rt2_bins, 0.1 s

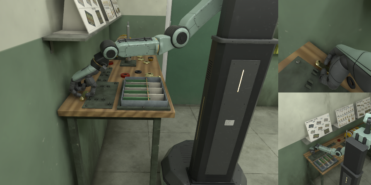R -178 736 -1, 0 4 -100, -2 100 4, 6, tips 23 36 129, 25 71 131, 8 52 83, -14 49 73. Base. Camera -985 474 407, 90 -1 -43, 0 -100 2

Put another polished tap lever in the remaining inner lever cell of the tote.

0 129 127 134 128 128 126 255 128 129 127 128 128 127 128 128 127 128 129 127 128 128 128
